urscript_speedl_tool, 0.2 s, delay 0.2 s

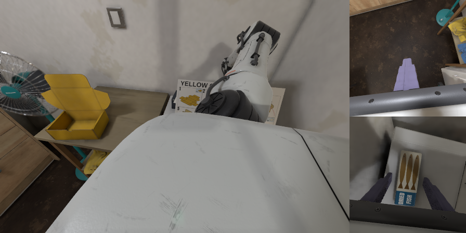R 356 490 659, 29 96 -3, -11 0 -99, 82. L -415 177 -186, -36 93 10, 27 0 96, 0. Base. Head -75 42. Camera 1372, 0 68 74, 100 0 0

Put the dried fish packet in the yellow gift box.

speedl(in_tool([-0.002, 0.001, 0.005, 0.00, 0.00, 0.00]), a=5) # right
rq_move(103) # right
speedl(in_tool([0.000, 0.000, 0.000, 0.00, 0.00, 0.00]), a=5) # left
rq_move(254) # left
set_base([0.000, 0.000, 0.00])
set_head([0.00, 0.00])
